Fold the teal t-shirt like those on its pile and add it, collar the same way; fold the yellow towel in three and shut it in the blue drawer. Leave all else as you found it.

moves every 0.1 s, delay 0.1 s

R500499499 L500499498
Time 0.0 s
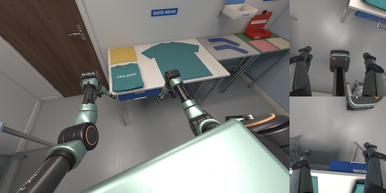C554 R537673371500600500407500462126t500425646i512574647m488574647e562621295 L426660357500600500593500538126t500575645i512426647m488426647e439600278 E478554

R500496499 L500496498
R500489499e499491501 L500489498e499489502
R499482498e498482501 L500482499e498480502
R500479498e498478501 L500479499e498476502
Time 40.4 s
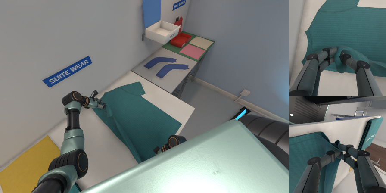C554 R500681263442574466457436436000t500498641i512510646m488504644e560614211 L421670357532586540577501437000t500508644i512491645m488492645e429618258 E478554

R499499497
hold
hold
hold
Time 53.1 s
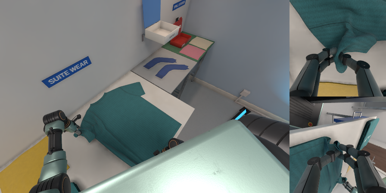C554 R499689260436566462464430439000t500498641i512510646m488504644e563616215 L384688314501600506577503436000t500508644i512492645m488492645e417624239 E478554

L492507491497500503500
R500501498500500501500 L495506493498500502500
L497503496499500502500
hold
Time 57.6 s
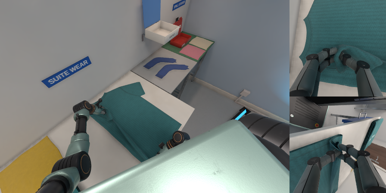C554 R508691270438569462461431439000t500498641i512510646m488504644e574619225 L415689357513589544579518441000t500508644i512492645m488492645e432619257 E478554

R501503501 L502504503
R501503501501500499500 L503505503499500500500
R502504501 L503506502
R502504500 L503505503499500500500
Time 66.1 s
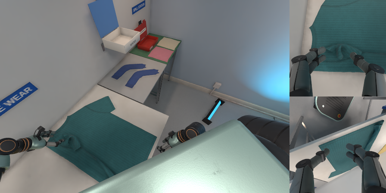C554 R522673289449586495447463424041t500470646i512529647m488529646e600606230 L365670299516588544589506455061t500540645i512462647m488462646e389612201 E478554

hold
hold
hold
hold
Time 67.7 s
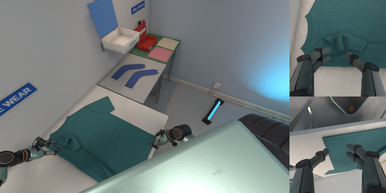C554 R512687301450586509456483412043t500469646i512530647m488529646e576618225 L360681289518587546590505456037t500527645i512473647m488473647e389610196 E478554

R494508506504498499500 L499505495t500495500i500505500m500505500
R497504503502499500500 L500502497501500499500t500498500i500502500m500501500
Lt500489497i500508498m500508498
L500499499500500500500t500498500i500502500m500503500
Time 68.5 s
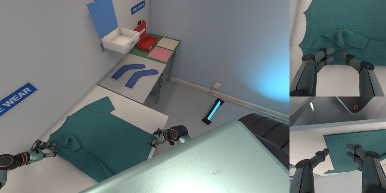C554 R510690303450586512457488410043t500469646i512530647m488530646e570620225 L359684288518586547590505456019t500518645i512483646m488482646e389610196 E478554

hold
R502500500
hold
hold
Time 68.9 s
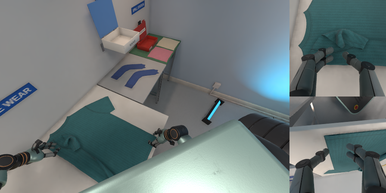C554 R510690303450586512457488410043t500469646i512530647m488530646e571620226 L359684288518586547590505456022t500520646i512482647m488481646e389610196 E478554

hold
L502502499499500501500t500497499i500502500m500501500
L502506499497500501500t500491497i500506498m500506498
L503509500496500501500t500496499i500502499m500502499
L503510500496500502500t500489496i500509497m500509497
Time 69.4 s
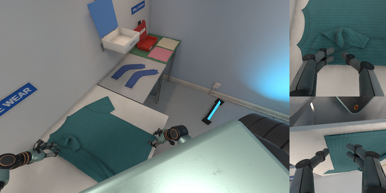C554 R510690303450586512457488410043t500469646i512530647m488530646e571620226 L359686288518588545589505456014t500515644i512485646m488484646e390611197 E478554

L503511499495500502500t500500501i500501501m500500501
L503511500495500502500t500500502i500502502m500501502
L503510501494501503500i500500502m500500502
L503509501494501503500t500495499i500504499m500504499
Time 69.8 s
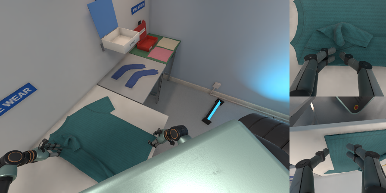C554 R510690303450586512457488410043t500469646i512530647m488530646e571620226 L361692288515592537589504455010t500513645i512487647m488486647e393615202 E478554

L503506503495500502500t500499500i500501500m500502500
L505504505495499502500t500501500
L508503511496500502500
L510502517497500502500
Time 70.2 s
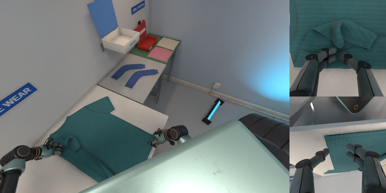C554 R510690303450586512457488410043t500469646i512530647m488530646e571620226 L362694290512594530589503454008t500513645i512488647m488488647e397618208 E478554

L511500520
L512499521
L512499522
L512499523
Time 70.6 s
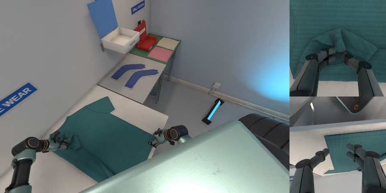C554 R510690303450586512457488410043t500469646i512530647m488530646e571620225 L367695299511595529589503455008t500513645i512488647m488488647e401621216 E478554

L513499524
L513499525
L513499524
L513499524
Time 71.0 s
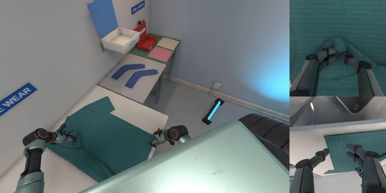C554 R510690303450586512457488410043t500469646i512530647m488530646e571620225 L372695310511595529589503455008t500513645i512488647m488488647e405623226 E478554

L512499523
L511499522501500500500
L511498521502500499500
L511498520502500499500
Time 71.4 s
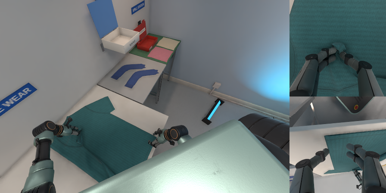C554 R510690303450586512457488410043t500469646i512530647m488530646e570620225 L377695320512595530589503455008t500513645i512488647m488488647e409622235 E478554

L508498517502500499500
L507497514503500499500
L506493511504500499500
L505488509505500499500
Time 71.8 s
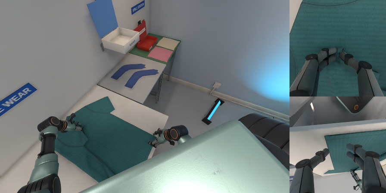C554 R510690303450586512457488410043t500469646i512530647m488530646e571620225 L380694326513593533589503455008t500513645i512488647m488488647e410622239 E478554

L504486507505500499500
L503485505504500499500
L503486504504500499500
L502488502503500499500
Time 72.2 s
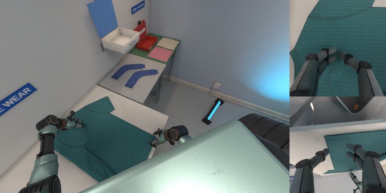C554 R510690303450586512457488410043t500469646i512530647m488530646e571620225 L382687330515590540589505455008t500513645i512488647m488488647e410622237 E478554

L502493500
L501497500
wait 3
L500498499
R500498499e500504500 Le499504499
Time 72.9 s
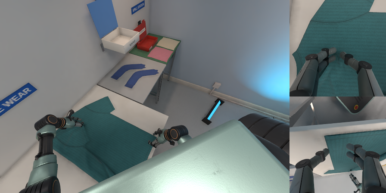C554 R510690303450586512457488410043t500469646i512530647m488530646e571620225 L382686330516590541589505455008t500513645i512488647m488488647e410622237 E478554

Re501508499 Le499509498
Re502511499 L501499499e499512498
Re503512499 Le498513498
Re503514499 Le497515498
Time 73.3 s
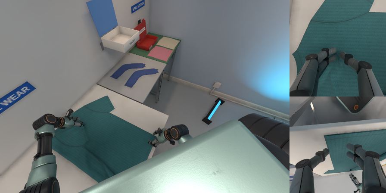C554 R510687303450586512457488410043t500469646i512530647m488530646e571620225 L382683330515590541589505455008t500513645i512488647m488488647e410622236 E478554

Re504516499 Le497517498
Re504518500 Le497519498
Re504519501 Le496519499
Re505520501 Le496519499
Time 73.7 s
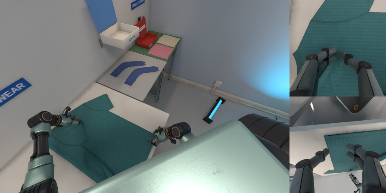C554 R510678303450586512457488411043t500469646i512530647m488530646e573620224 L382674330515590541589505455008t500513645i512488647m488488647e408623235 E478554

Re505520502 Le495519500
Re505520503 Le495519500
Re505520503 Le495518500
Re505520504 Le496517501
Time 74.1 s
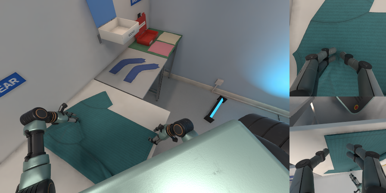C554 R510669303450586513457488411043t500469646i512530647m488530646e575619225 L382665330515590541589505455008t500513645i512488647m488488647e406622235 E478554

Re504518504 Le496515501
R501500500e504515504 Le496513501
Re504512504 L501500499e497511501
Le498508501
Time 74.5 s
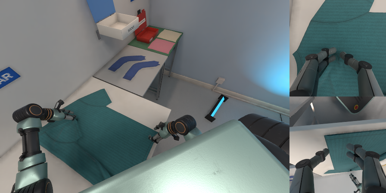C554 R510662303450586513457488411043t500469646i512530647m488530646e577618226 L382658330515590541589505455008t500513645i512488647m488488647e405621235 E478554

R500500499
hold
hold
hold
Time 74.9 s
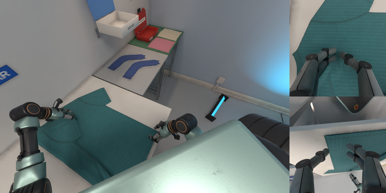C554 R510660303450586512457488410043t500469646i512530647m488530646e577618227 L382656330515590541589505455008t500513645i512488647m488488647e405620235 E478554

L501500500t500501500i500498500m500499500
L503499504501500500500t500502500i500497500m500498500
L505499509t500504500i500495500m500496500
R500501500 L507499513501500500500t500504500m500496500
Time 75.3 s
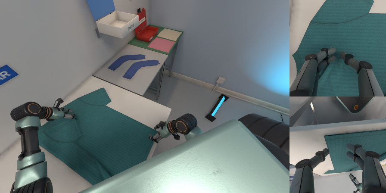C554 R510660303450586512457488410043t500469646i512530647m488530646e577618227 L382656332515590542589505455011t500515645i512487647m488487647e405620236 E478554

L510499516t500504500i500496500m500496500
R500501499 L511499519501500500500t500504500i500496500m500496500
R500501499 L512498521502500500500t500504500i500496500m500496500
R500502499 L513498523t500504500i500496500m500495500
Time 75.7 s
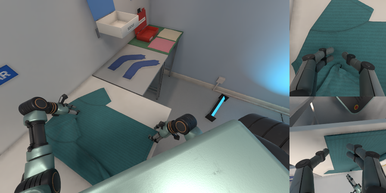C554 R510661303450586512457488410043t500469646i512530647m488530646e576619226 L387656341516589543589506455022t500520645i512481647m488481647e410620244 E478554

L513499524502500500500t500504500i500496500m500496500
R501501499 L514499525502499499500t500504500i500495500m500495500
R500502498 L515499525502499499500t500504500
R500502498 L515499526502500500500t500504500i500495500m500495500
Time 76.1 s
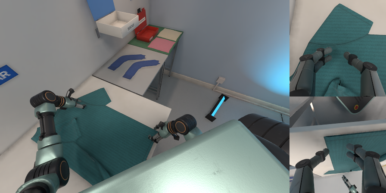C554 R509662303450586512457488410043t500469646i512530647m488530646e575618225 L393656352517588545590506456032t500525645i512476647m488476647e415617253 E478554

R500501499 L515500525t500504500
R500501499500499500500 L515503525501500500500t500505500i500495500m500495500
R500502499 L514505525
L513507523501500500500t500504500i500495500m500495500
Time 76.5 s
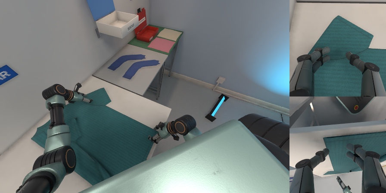C554 R509662303450586512458488410043t500469646i512530647m488530646e575619225 L399657362517587546589506456041t500530645i512472647m488472647e419614260 E478554

R500501499 L513508521502500500500t500503500
L511509518t500505500i500495500m500495500
R500501498 L511508516
L508506513t500505500i500495500m500495500
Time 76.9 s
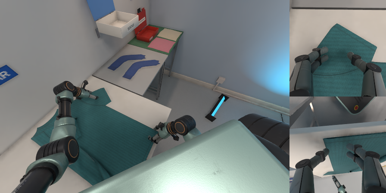C554 R509663302450586512458488410043t500469646i512530647m488530646e575618225 L405662372517586547589507456051t500535645i512467647m488467647e422607269 E478554

R499500499 L506505510
L504502505
hold
hold
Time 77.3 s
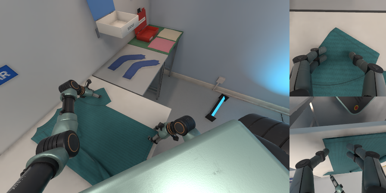C554 R509664302450586512458488410043t500469646i512530647m488530646e574619224 L407663375517586547589507456057t500538645i512464647m488464647e422604272 E478554

hold
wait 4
R500499498
hold
hold
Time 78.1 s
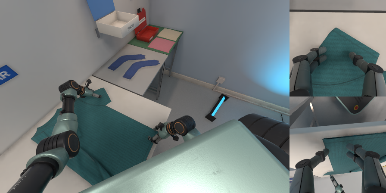C554 R509663302450586512458488410043t500469646i512530647m488530646e574619224 L406663375517586548589507456057t500538645i512463647m488463647e422605272 E478554

L500499500
R499500499 L500500501
R499502499 L502501502500499501500
R499503499 L503503503
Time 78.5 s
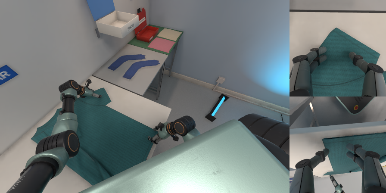C554 R509664302450586512458488410043t500469646i512530647m488530646e573619224 L406663375517586548589507456057t500538645i512463647m488463647e422604272 E478554

R499504498 L504503505500500501500
R499504497 L504503505500500501500
R500503497 L503503504
R500502498 L502502502500500501500
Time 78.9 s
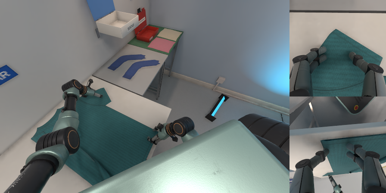C554 R508666301450586512458488410043t500469646i512530647m488530646e571618222 L408666378515587547590508456057t500538645i512463647m488463647e423601275 E478554

L501500500
hold
hold
L500499499
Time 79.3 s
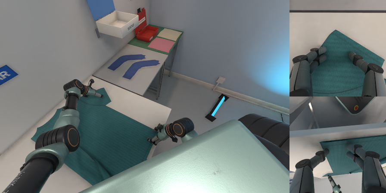C554 R508666301450586512458488410043t500469646i512530647m488530646e571618222 L408666378514587547589509456057t500538645i512463647m488463647e423600276 E478554

hold
R500500500 L500500500
R499501500 L501501501
R498502499 L501502501
R499503499t500499500 L501502500
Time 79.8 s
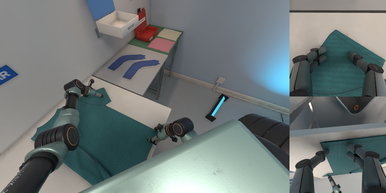C554 R508666302450586512458488410043t500470645i512530647m488530646e570619222 L408667379514587547590509456057t500538645i512463647m488463647e422600276 E478554

R499503499 L500503500
R499502499499500500500
hold
L501503499
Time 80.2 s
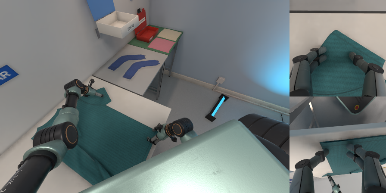C554 R507666302450586513458489410043t500469645i512530647m488530646e569619222 L408667380515587547590509456058t500538645i512463647m488463647e422598278 E478554

R499503499 L501504499
Rt500498501
Lt500501501
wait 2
Rt500503500i500497500m500498500 Lt500496500i500503500m500503500
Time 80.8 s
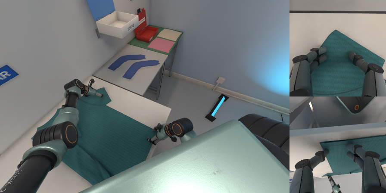C554 R507666302450586513458489410043t500469645i512530647m488530646e569619222 L408667380515587547590508456057t500538645i512463647m488463647e422598278 E478554

R499503498t500510498i500492498m500492499 Lt500488498i500510498m500509499
R499503498498500501500t500521494i500484496m500485497 L500504499500499501500t500477494i500518496m500518496
R499503497t500530488i500476492m500477493 Lt500466488i500526493m500527493
R499501497t500525489i500479493m500479493 L501503498500500501500t500473490i500522494m500524494
R499501497499500500500t500511496i500487497m500488497 L502503498t500486496i500514497m500515497
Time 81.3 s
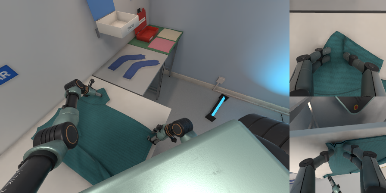C554 R507667301450586512457487410011t500488640i512517643m488517644e569619222 L408667380514587548590509457021t500517640i512480643m488477643e422598278 E478554

R499501497498500501500t500501501i500496500m500497500 L502502498500500501500t500498501i500504500m500505500
R499501497t500492506i500503503m500507504 Lt500511506i500492504m500494504
Rt500484508i500510504m500513505 L501502499501500501500t500519508i500485506m500486506
R499502497498500500500t500482508i500513505m500514505 Lt500520507i500484505m500484506
